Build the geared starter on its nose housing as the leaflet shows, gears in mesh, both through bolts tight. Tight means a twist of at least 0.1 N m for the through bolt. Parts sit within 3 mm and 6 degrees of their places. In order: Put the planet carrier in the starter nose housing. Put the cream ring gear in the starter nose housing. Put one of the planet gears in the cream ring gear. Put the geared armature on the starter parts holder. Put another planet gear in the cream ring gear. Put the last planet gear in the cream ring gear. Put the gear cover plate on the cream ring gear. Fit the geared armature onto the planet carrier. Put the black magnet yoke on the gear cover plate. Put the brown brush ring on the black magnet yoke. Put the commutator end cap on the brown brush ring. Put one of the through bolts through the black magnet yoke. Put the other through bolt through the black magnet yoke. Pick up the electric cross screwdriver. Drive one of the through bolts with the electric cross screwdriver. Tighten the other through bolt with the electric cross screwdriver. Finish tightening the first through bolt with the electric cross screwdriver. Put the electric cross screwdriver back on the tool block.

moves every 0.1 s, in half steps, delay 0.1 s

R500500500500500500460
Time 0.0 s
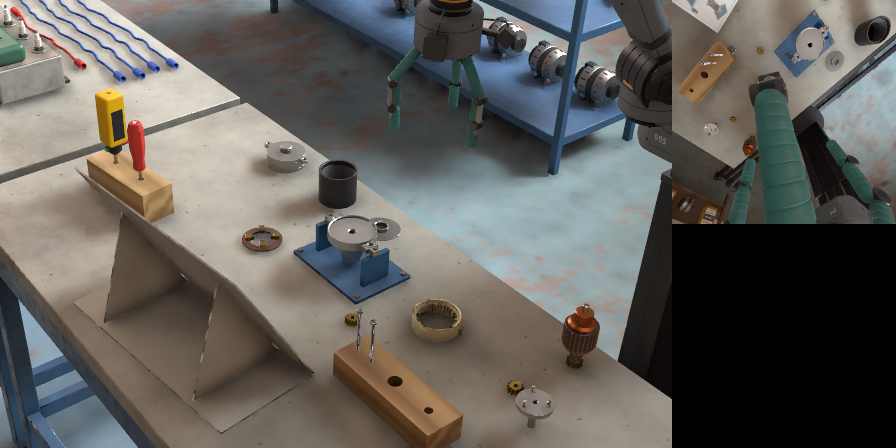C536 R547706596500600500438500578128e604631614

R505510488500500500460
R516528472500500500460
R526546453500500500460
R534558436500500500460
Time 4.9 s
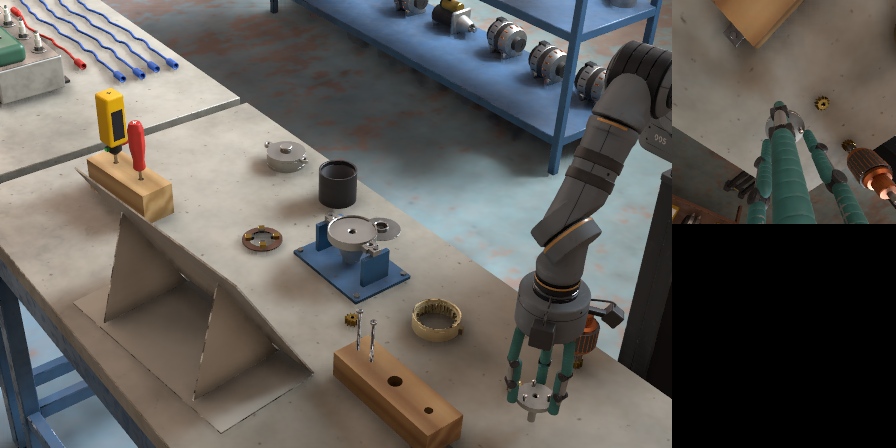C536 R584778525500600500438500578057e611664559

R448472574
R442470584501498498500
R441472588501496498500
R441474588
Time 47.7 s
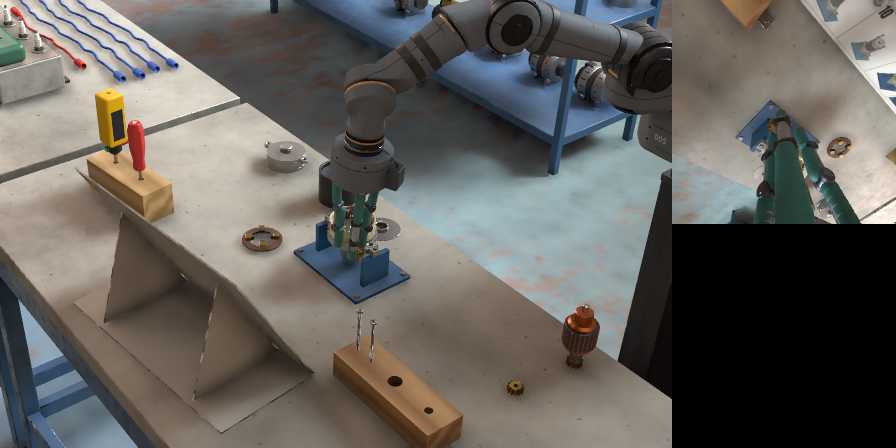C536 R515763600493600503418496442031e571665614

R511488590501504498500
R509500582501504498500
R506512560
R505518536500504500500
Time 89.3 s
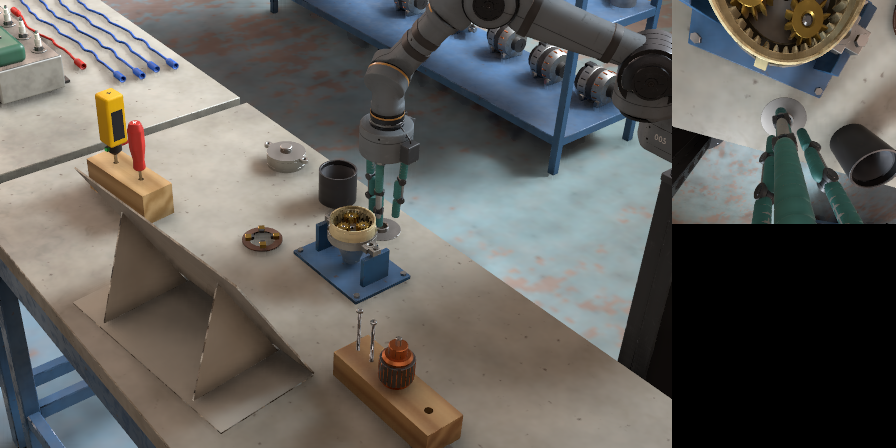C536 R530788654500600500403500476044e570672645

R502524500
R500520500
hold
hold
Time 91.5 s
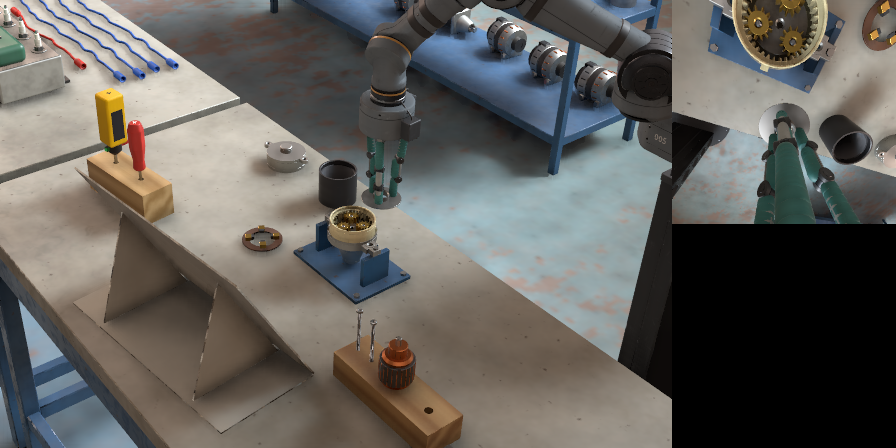C536 R529768651499600500403499476029e575658641

R471436441
R464454428
R460470419
R460494419
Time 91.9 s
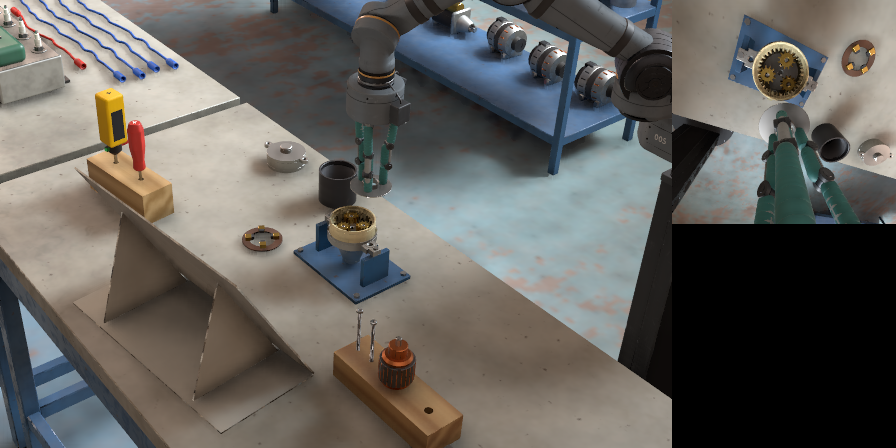C536 R522757636500600501403500476029e574657633

R464510426
R474522451
R485526473
R493518489
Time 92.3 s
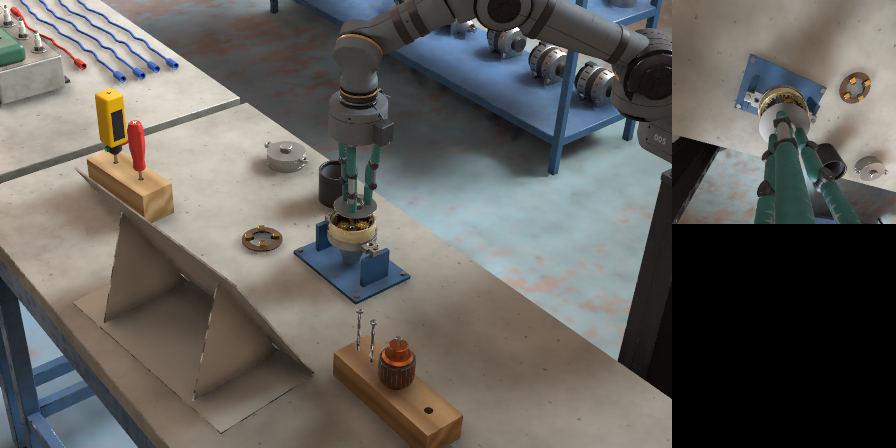C536 R516762624501600501403501476029e570665626

hold
hold
hold
R500510502
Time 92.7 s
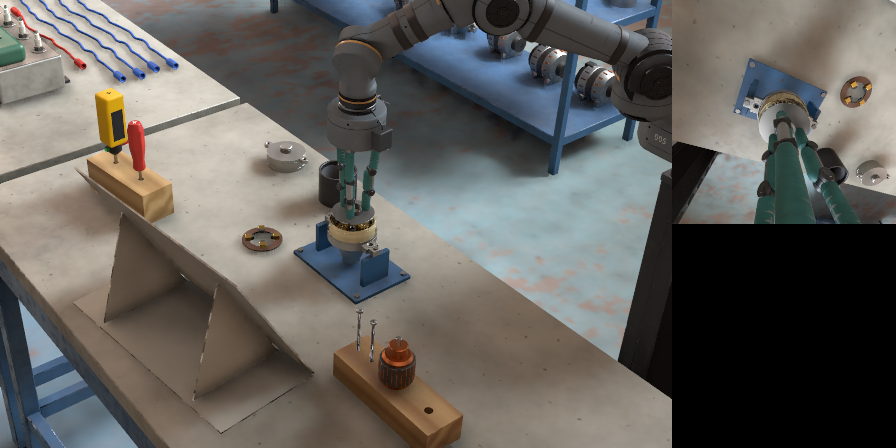C536 R516762624500600500403500476029e570665626

R500522502
R500524500
R500520500
R500512500
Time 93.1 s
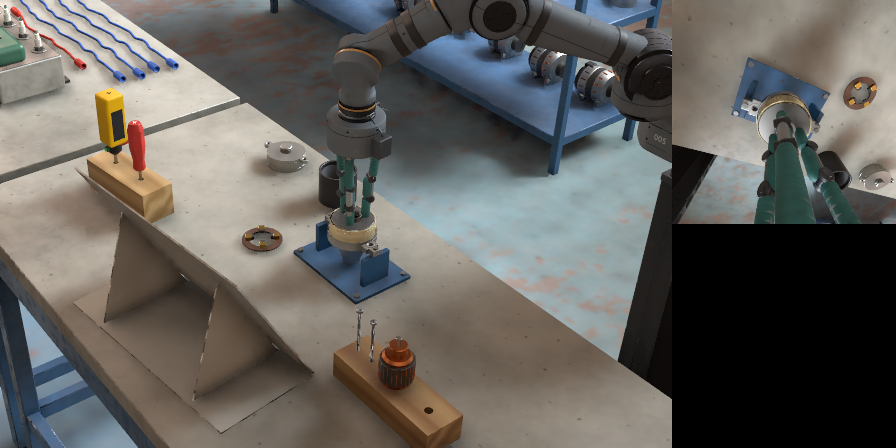C536 R516767624500600500403500476029e569668626

hold
hold
R500502500500500500511
hold
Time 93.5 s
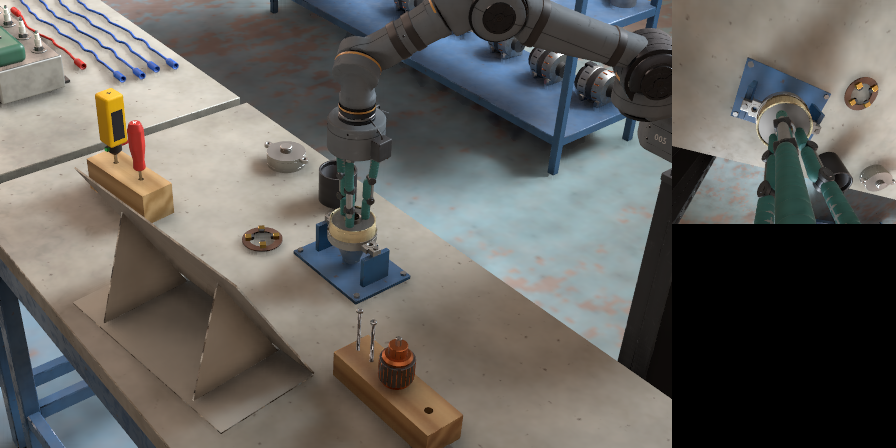C536 R516767624500600500403500476030e569668626

hold
hold
hold
hold
R500494500
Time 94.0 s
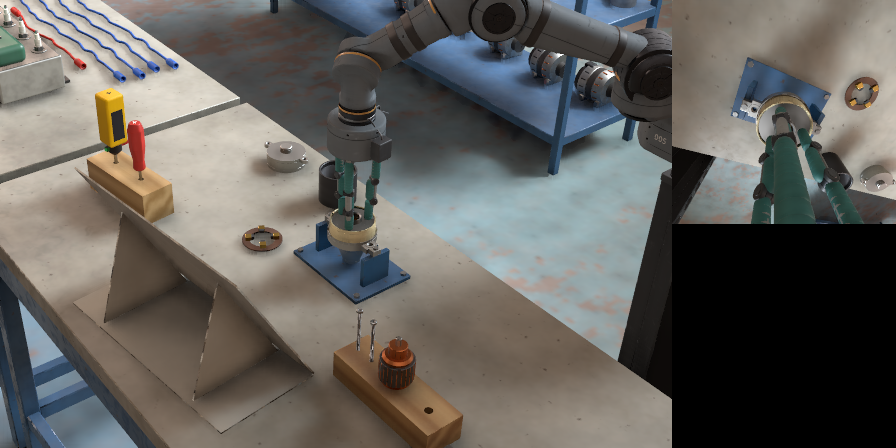C536 R516767624500600500403500476040e569668626

R500484500
R500482500
R500488500
hold
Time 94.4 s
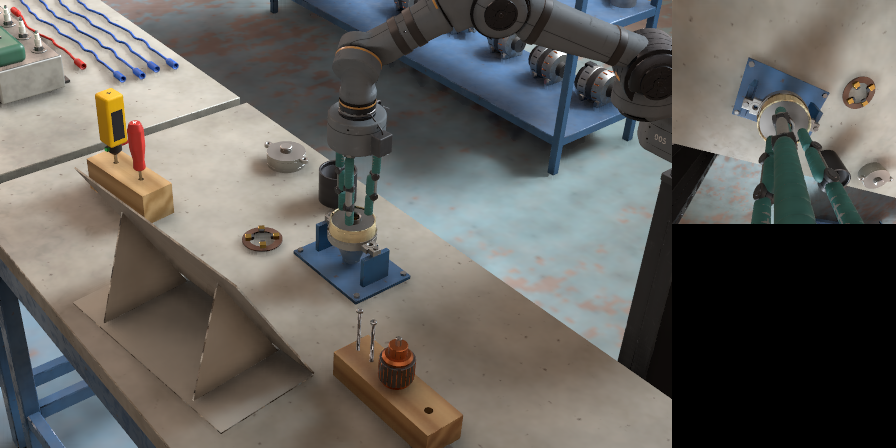C536 R516765624500600500403500476040e569666626

hold
hold
R503492479499506502539
R510482454499514502500
R517482426499516502500
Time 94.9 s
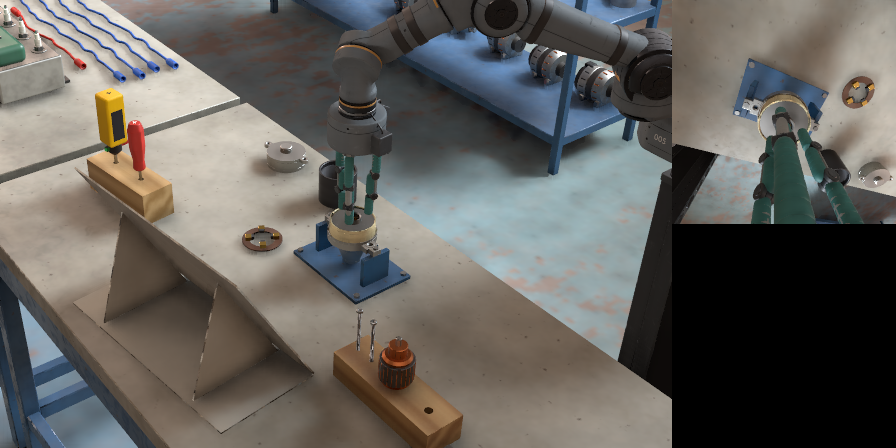C536 R516763621499600499402499479043e571664623

R519486407499514502500
R521490398499514502500e523494433
R520490396499516502500e525498432
R522490396496516501500e524502437
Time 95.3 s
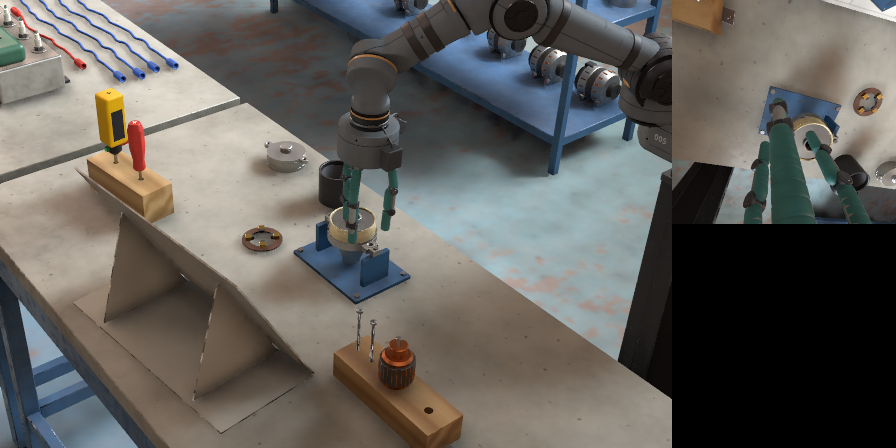C536 R520760601497600498400497491076e576662610

R520490396496514501500e522504439
R521494398497514503500
R520494394497514503500
R520492396497516503500
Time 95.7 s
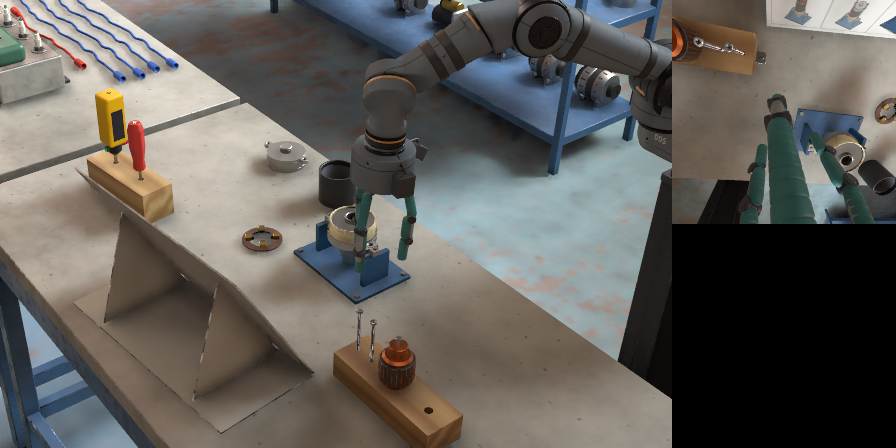C536 R525758578495600496400495503079e581663596

R520492396496516501500
R521494398496514501500
R520496396497514503500
R519496399497514503500
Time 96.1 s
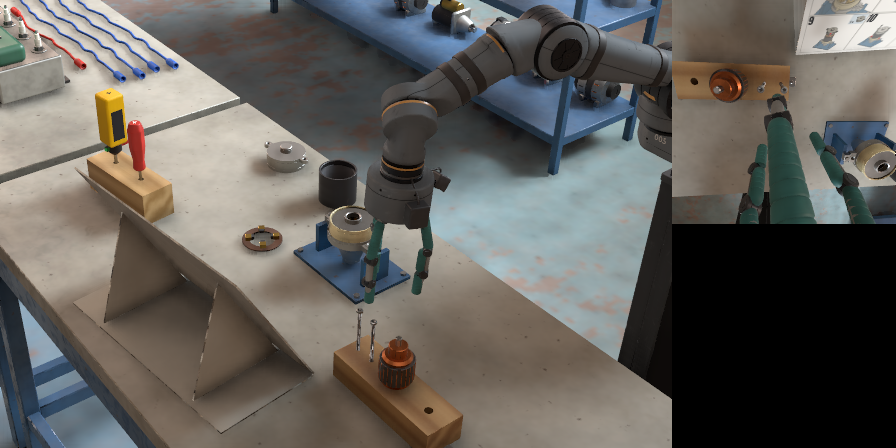C536 R530757555493600495401494515079e585668584

R518496405497514503500
R513498427496514501500
R507500451496514501500
R501500477
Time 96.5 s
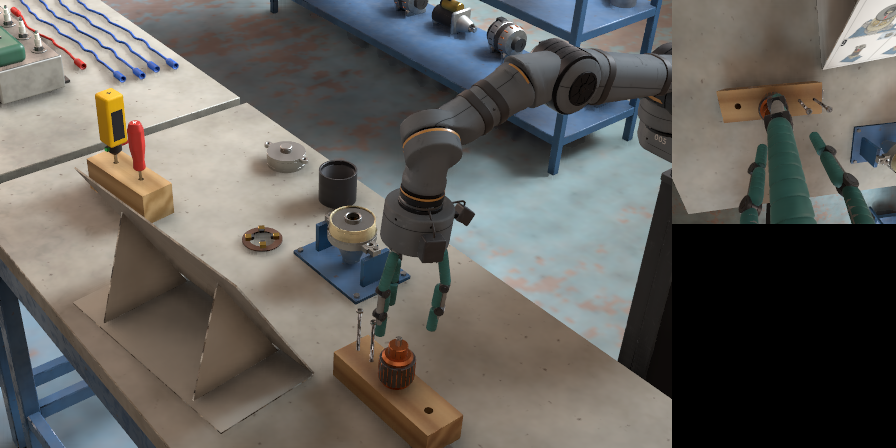C536 R533756537492599494404493526079e587676575

hold
R500500498498500500500
hold
R500500500
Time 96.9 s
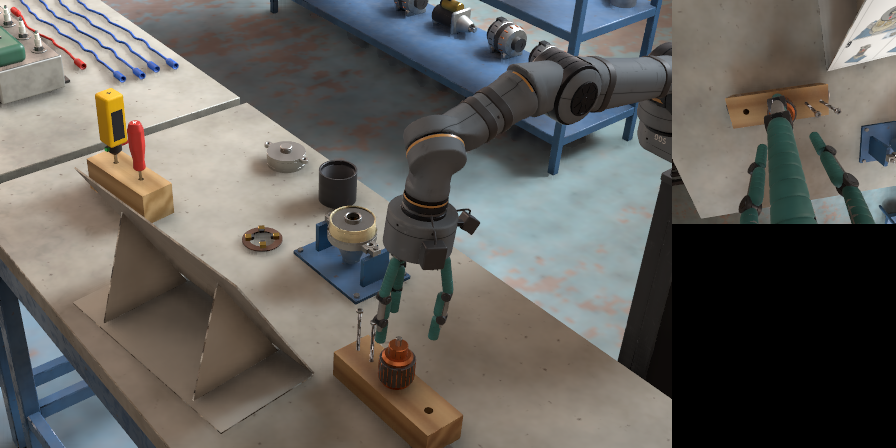C536 R534756535491599493404493528079e588676575

hold
hold
R500512500
R500526500
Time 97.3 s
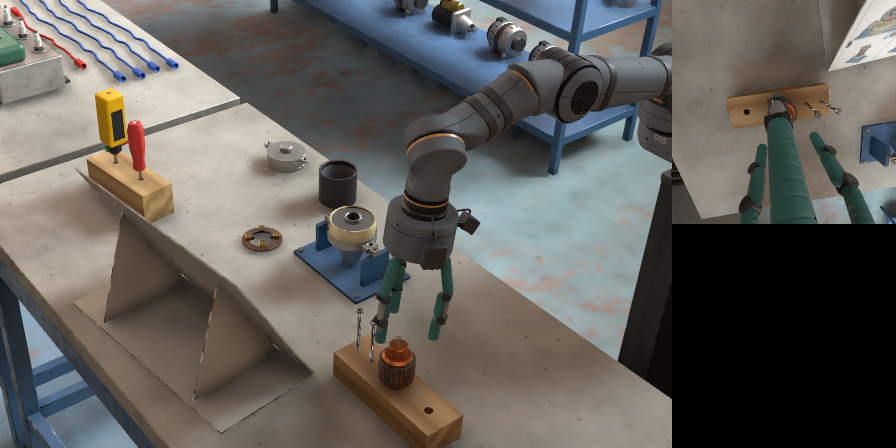C536 R534756535491599493404493528079e588676575

R500538500
R498546500
R498548500
R498548500
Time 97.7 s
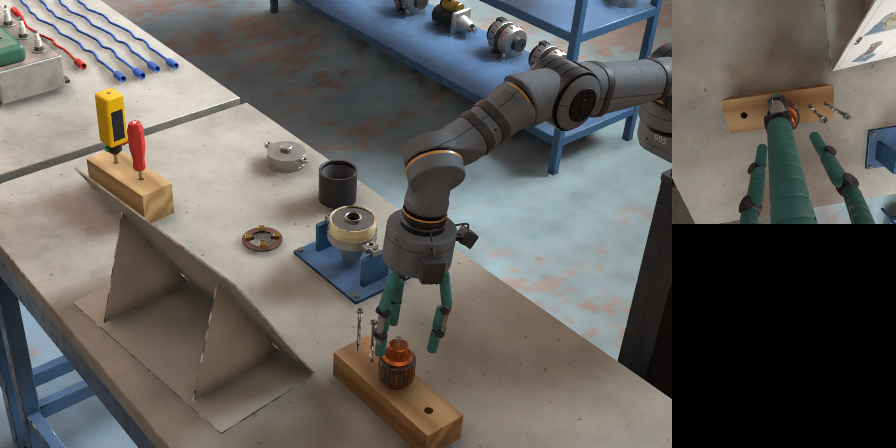C536 R534765535491599493404493528079e587681574

R500540500
R500530500
R500516500
hold
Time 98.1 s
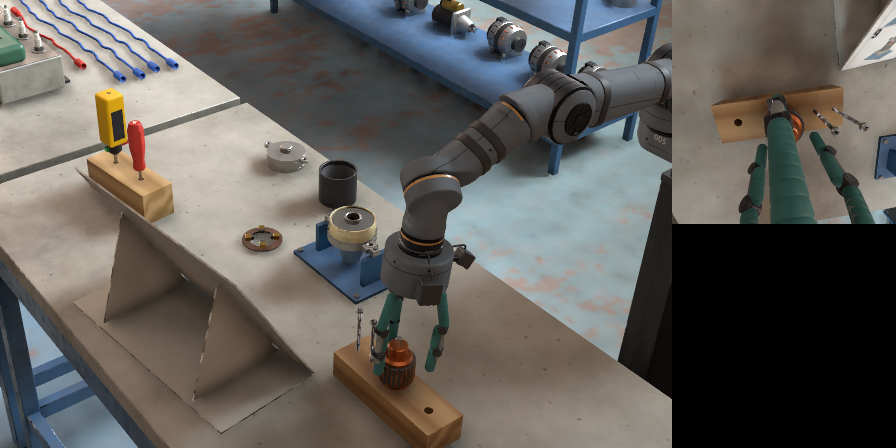C536 R534773536491599493404493528079e586685574

hold
hold
R500500500500500500468
hold
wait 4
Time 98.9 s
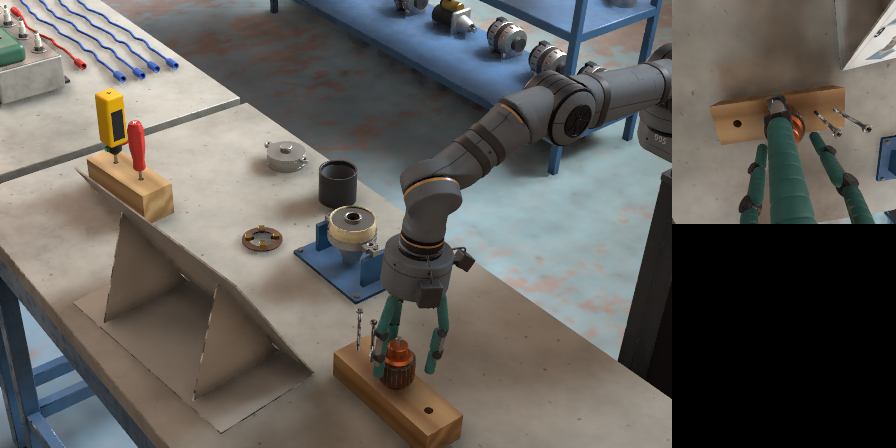C536 R534773535491599493404493528078e586684574

hold
hold
hold
hold
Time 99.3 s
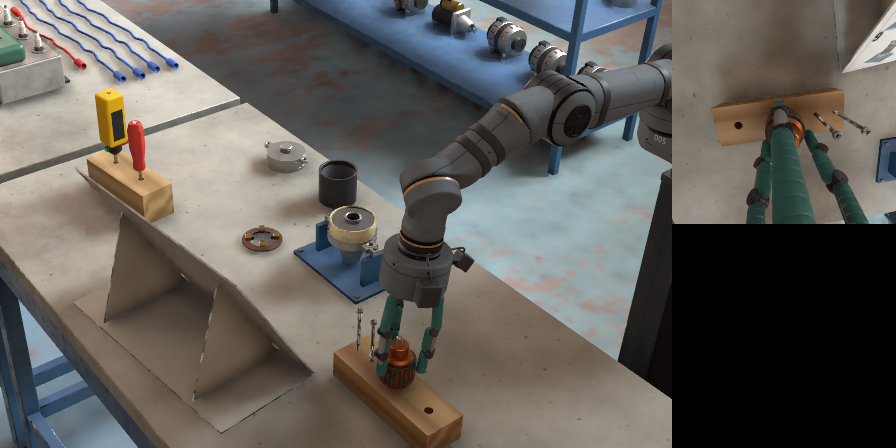C536 R533773535490599492404493528056e586684574

hold
hold
R505500505
R505478505
R505450505
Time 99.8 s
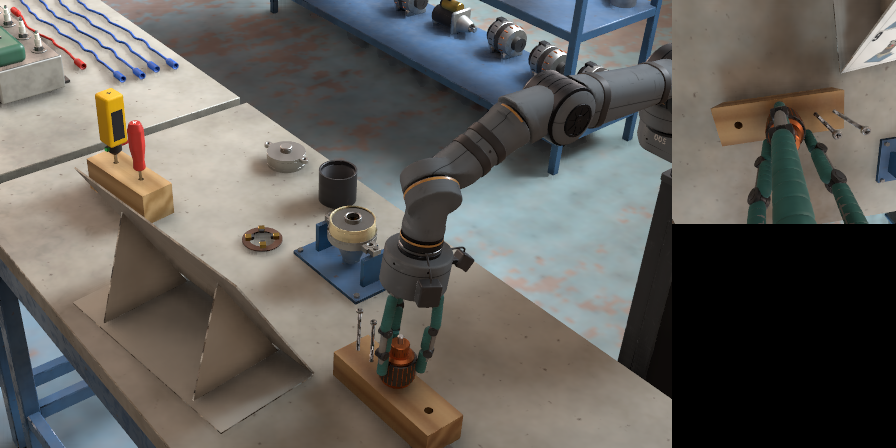C536 R533772535491599493404493528055e587683574

R500412502
R499388506500500500490
R494384528500502500500
R488398552500502498500
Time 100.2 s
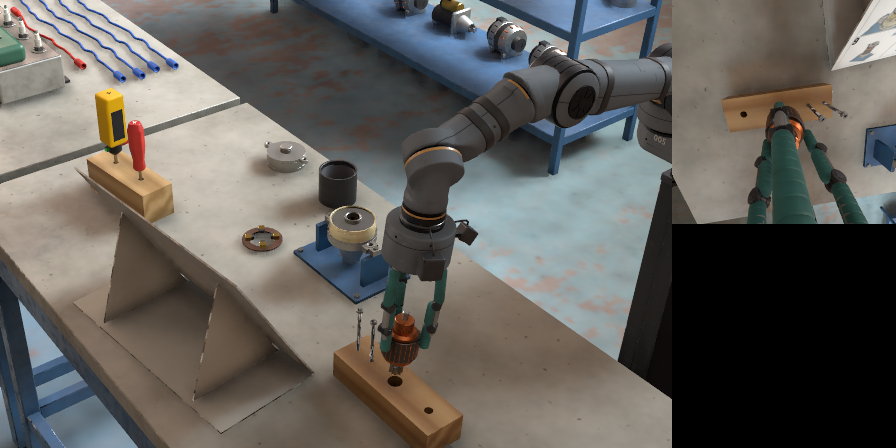C536 R534755537492599494404494528055e587673577

R484424578501502498500
R482446595501502498500e498448550
R480460606e496452552
R482470605501502498500e494458559
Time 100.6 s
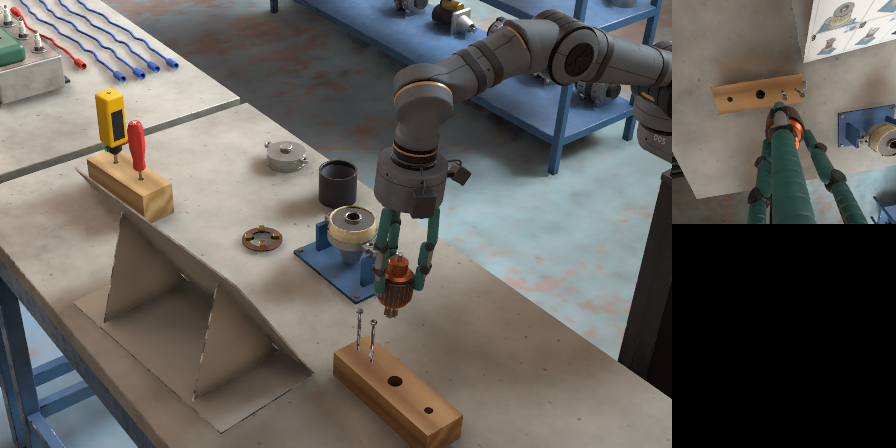C536 R529741554493600494405495530055e586661588

R482476605
R479480608502502500500
R479486610501502498500
R483488607501502498500
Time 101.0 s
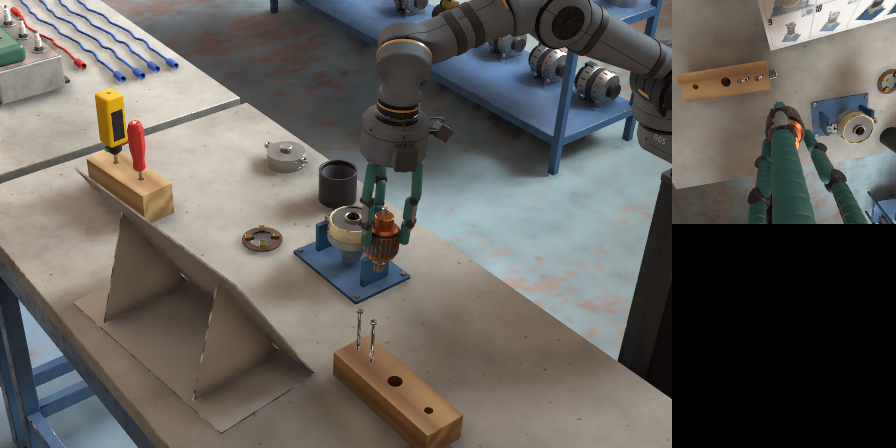C536 R525738577494600495405496531055e584654601

R482492605501502498500
R481494608502502500500
R481498608504502499500
R480502606
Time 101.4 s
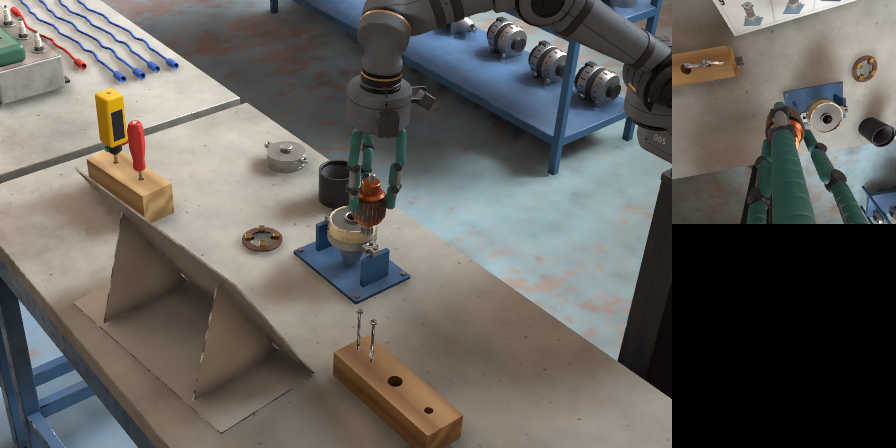C536 R520738601496600497405497532055e580653614

R481510599501502498500
R485518590
R488522562502502500500
R496522536502502500500
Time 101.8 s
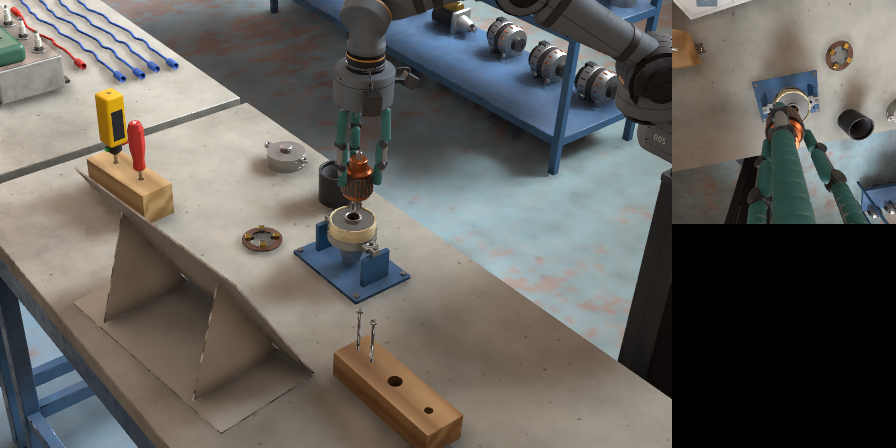C536 R516743622497600498406498533055e575656625

R500510510
hold
R502492500
hold
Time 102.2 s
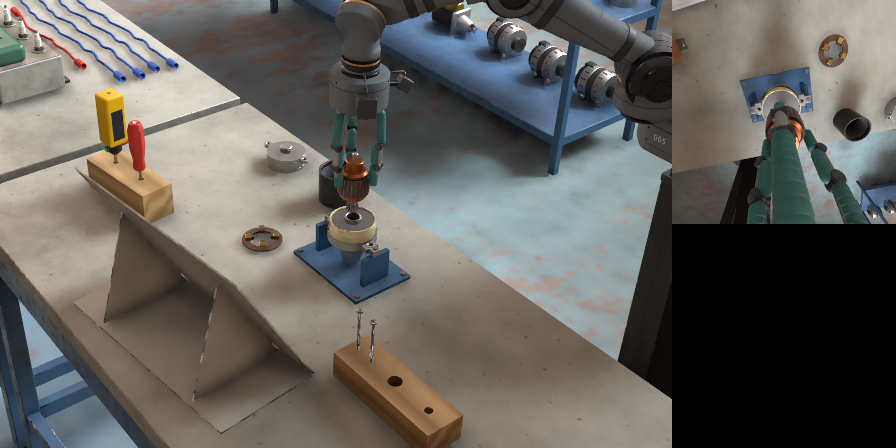C536 R515746624498600499406498534055e575657626

hold
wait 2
R504490499
hold
hold
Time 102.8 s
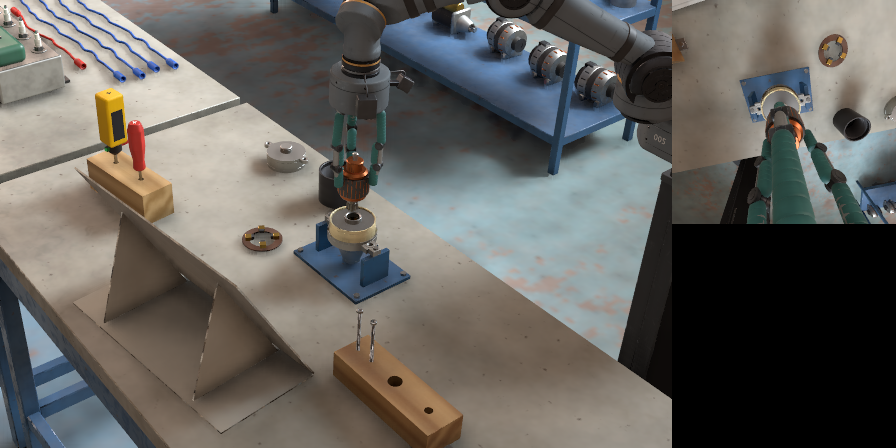C536 R515746624498600499406498534055e575657626

hold
R502504501500500498500
R502516501
R500524502
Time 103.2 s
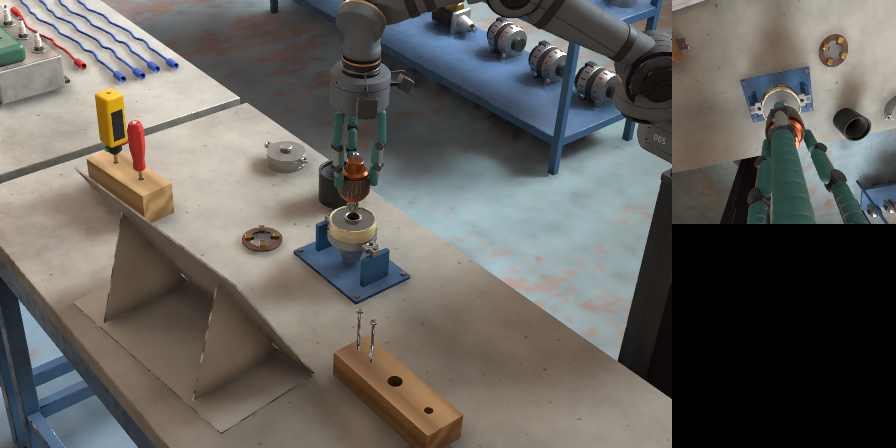C536 R516746624498600499406499534055e574658626

R500522500500500500500
R504518499
R502512500
R502502500
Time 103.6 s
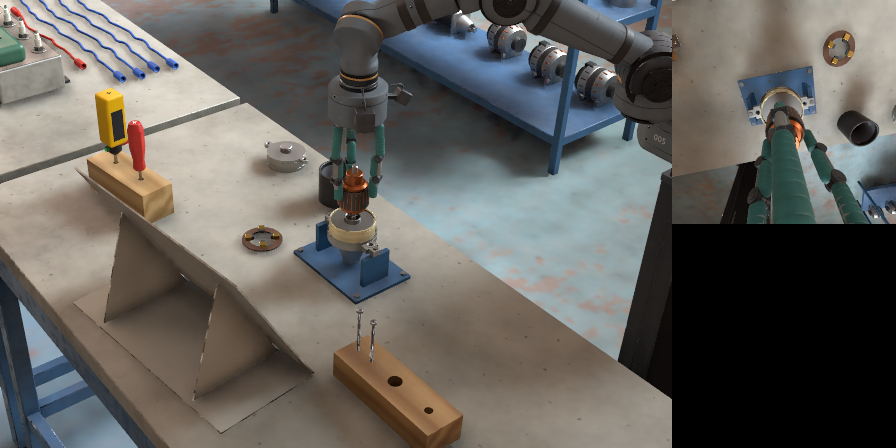C536 R516753624499600498406500534055e573661626

R502496501
R502492501
hold
hold
R502502500
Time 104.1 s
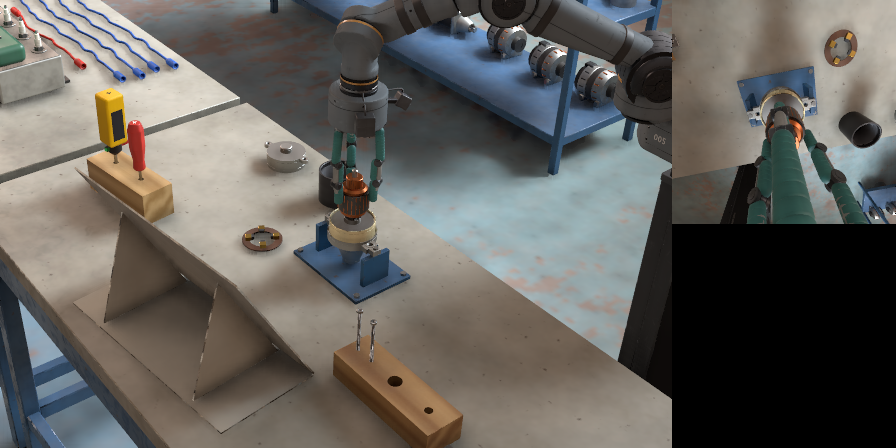C536 R516754624499600498406500534055e573662626

R502510501
hold
hold
R500502500500500500537
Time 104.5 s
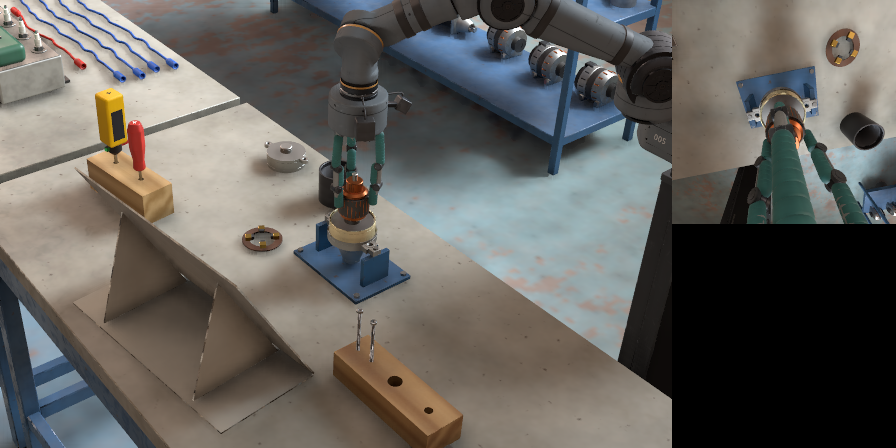C536 R516756624499600498406500534055e572662626

hold
hold
hold
hold
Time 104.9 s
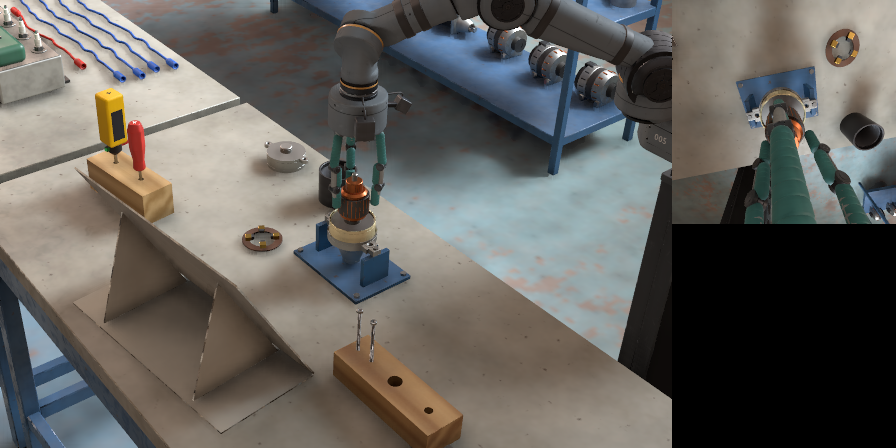C536 R516756624499600498406500534071e572663626

hold
hold
hold
R500498500
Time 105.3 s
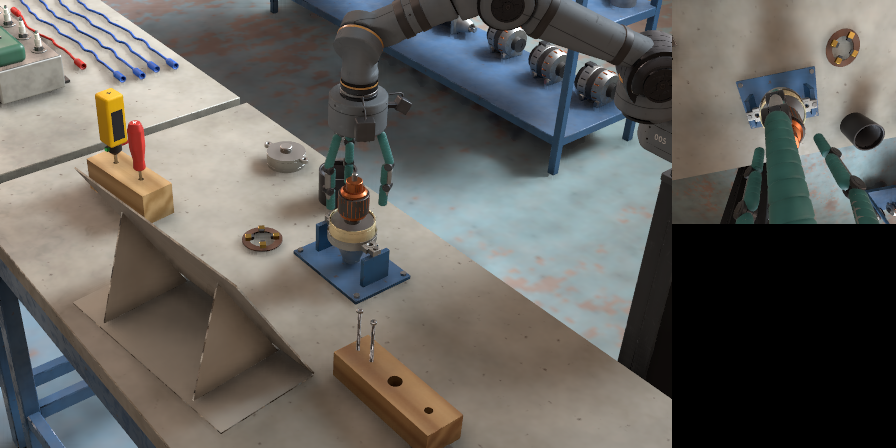C536 R516756624499600498406500534092e572663626

R500482500
R500468502
R501470506
R500480516
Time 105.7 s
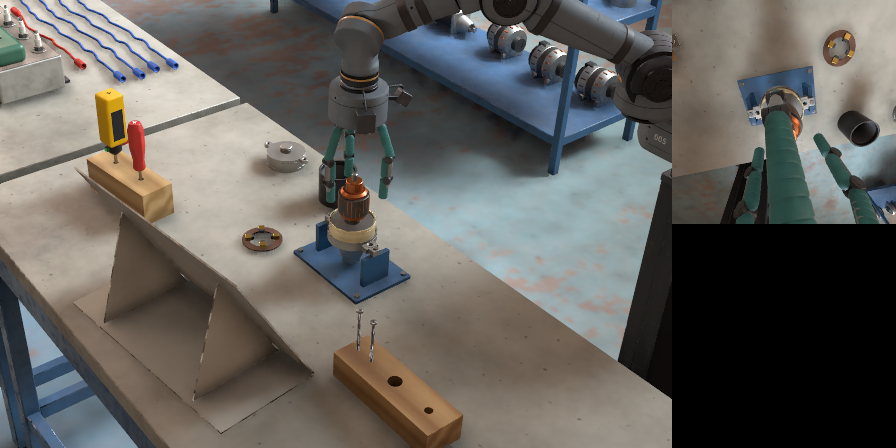C536 R516751625499600498406499534092e573660627

R493490549
R488498585
R486512606
R487524608502500500500e484528563
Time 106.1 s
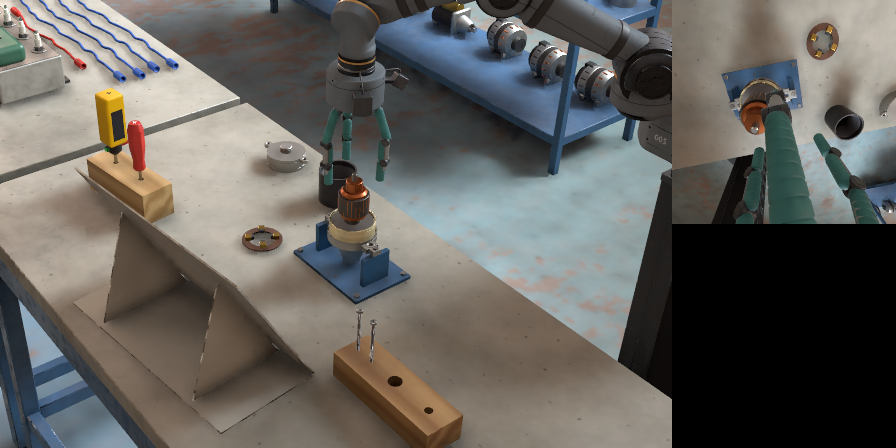C536 R514751641499600498406500534092e571662637

R489532601e482538560
R489536599
R487540600
R487544600
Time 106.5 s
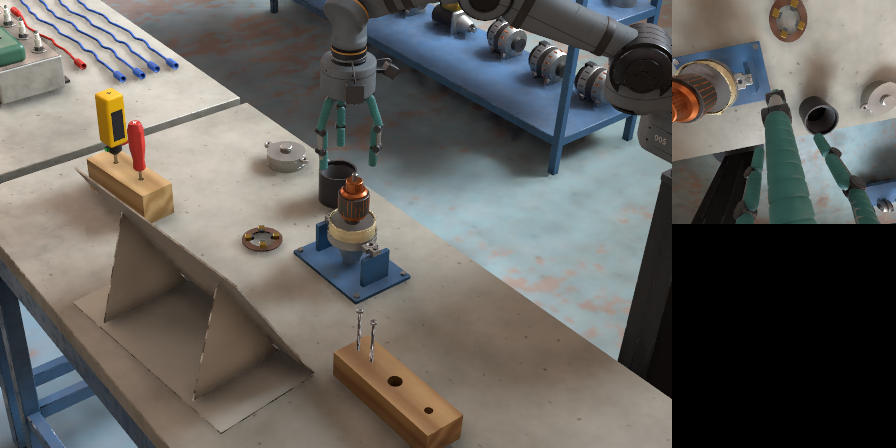C536 R511759663500600499406500534092e567671652

R488550594
R488554579
R492552551
R494544526502500501500
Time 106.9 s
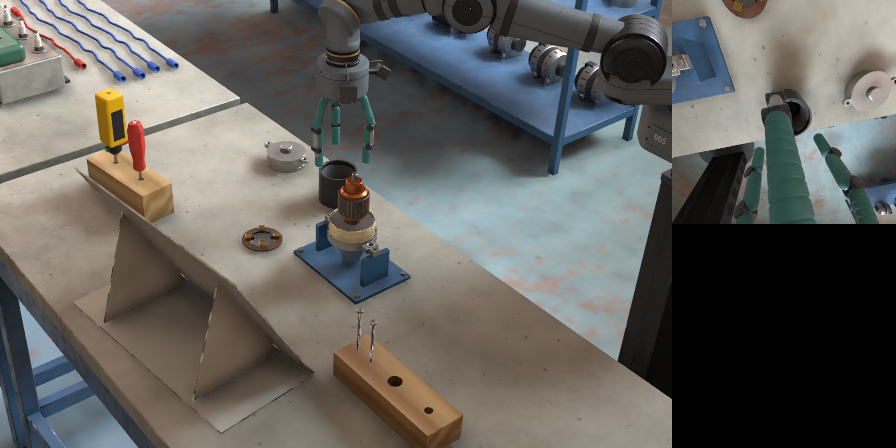C536 R509770680500600499406500534092e565684665

R496524507
hold
hold
hold
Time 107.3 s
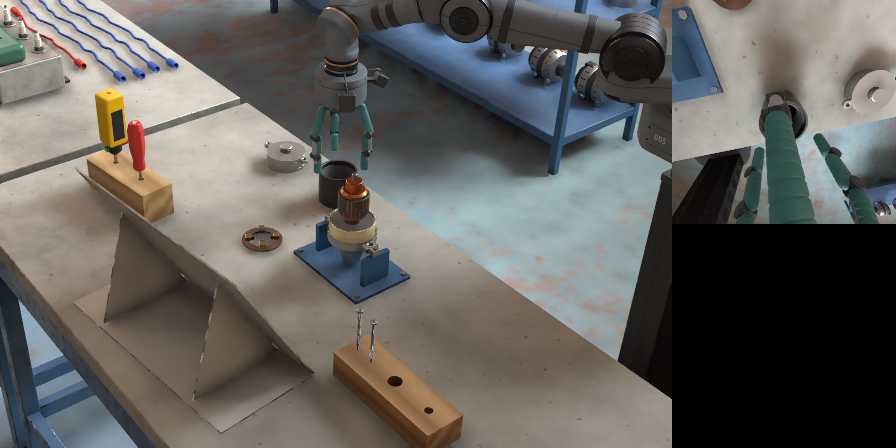C536 R509773681500600500406499533092e565686665

hold
hold
R500502498
hold
R498500500
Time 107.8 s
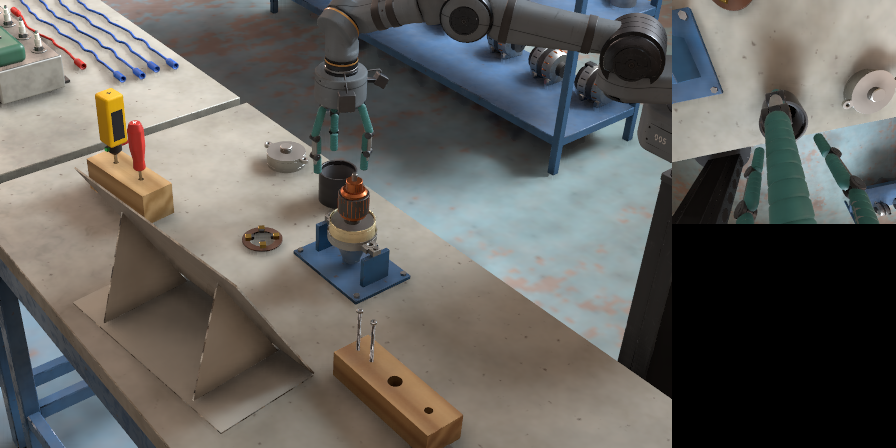C536 R509774681500600500406499534092e564686665

hold
R500500500
hold
R500504498
R500512500
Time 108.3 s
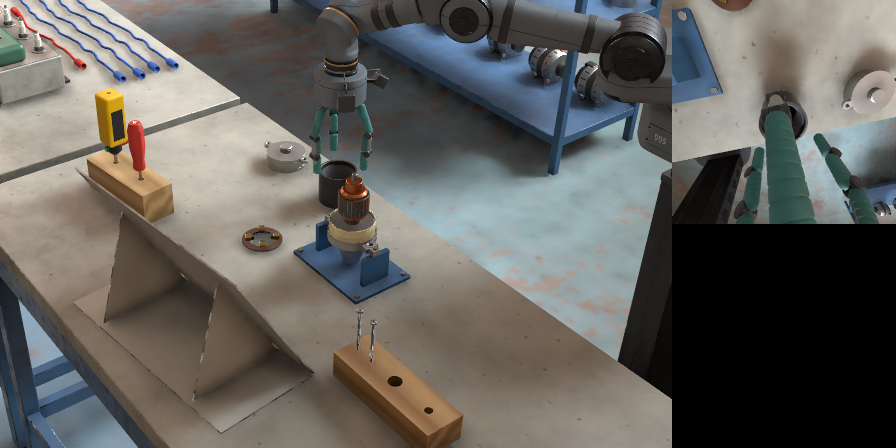C536 R509774681499600500406499534092e564687665

R500522500
R500526500
R500526500
R500522500500500500500
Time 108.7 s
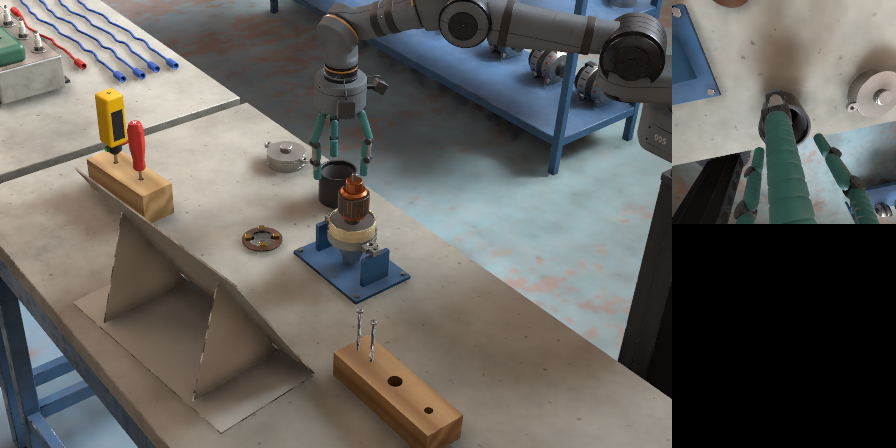C536 R509778681500600500406500534092e564689665

R500516500
R500508502
hold
hold
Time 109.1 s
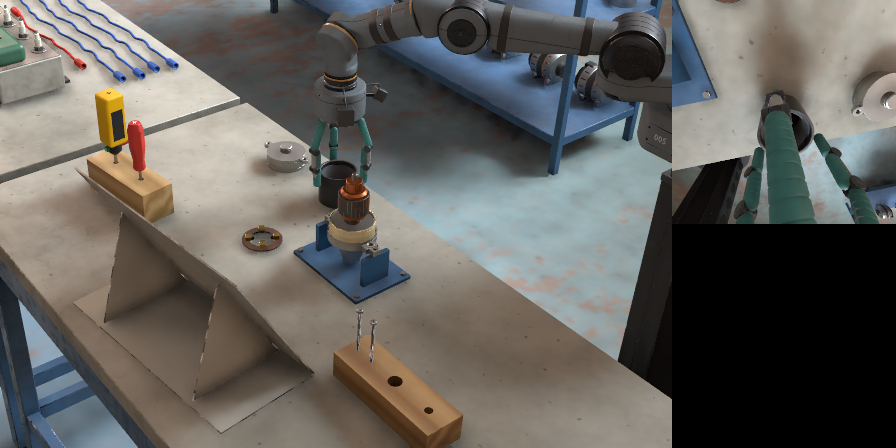C536 R509781681500600500406500534092e564692666

hold
R500500500500500500477
hold
hold
